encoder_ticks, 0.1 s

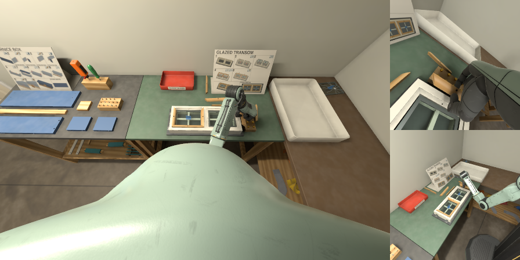R joints 22 22 97 -34 -104 58, 563 -308 84, 1 3 -100, -5 -100 -3, 5, tips 22 37 129, 24 70 131, 8 54 76, -13 51 68. Torso joints 667. Base. Head 0 62. Camera 95 1 788, 47 0 -88, 0 -100 0
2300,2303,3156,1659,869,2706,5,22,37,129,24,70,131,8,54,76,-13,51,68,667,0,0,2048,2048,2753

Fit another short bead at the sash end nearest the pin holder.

2263,2293,3166,1648,851,2733,0,22,42,127,25,66,128,8,53,77,-13,51,67,667,0,0,2048,2048,2753
